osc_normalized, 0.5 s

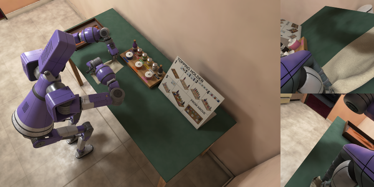R 395 94 33, 0 1 -100, 0 100 1, 0, tips 14 38 124, 17 52 126, 7 45 63, -10 42 56. L 600 102 34, 0 -1 -100, 0 100 -1, 0, tips 15 -38 125, 17 -52 126, 7 -44 64, -10 -42 56. Base. Camera 84 -950 1367, 31 42 -85, 79 -61 -1

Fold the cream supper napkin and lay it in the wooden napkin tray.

[-0.001, -0.115, 0.258, 0.000, 0.000, 0.000, 1.00, 0.000, 0.000, 0.000, 0.000, 0.000, 0.000, 0.000, 0.000, 0.000, 0.000, 0.000, 0.000, -0.001, -0.144, 0.257, 0.000, 0.000, 0.000, 1.00, 0.000, 0.000, 0.000, 0.000, 0.000, 0.000, 0.000, 0.000, 0.000, 0.000, -0.007, -0.004, 0.000, 0.000, 0.000]
